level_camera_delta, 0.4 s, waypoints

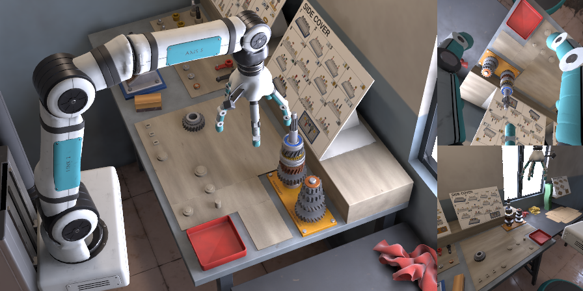R 16 1138 1139, 0 100 0, -8 0 100, 151, tips 0 -84 147, 79 -26 147, 49 68 147, -49 68 147, -79 -26 147. Base. Camera 2407, -4 74 68, 100 6 0

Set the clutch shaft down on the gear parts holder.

R546521564500522500471t500512500i484505500m490486500r510486500l516505500 B500501500
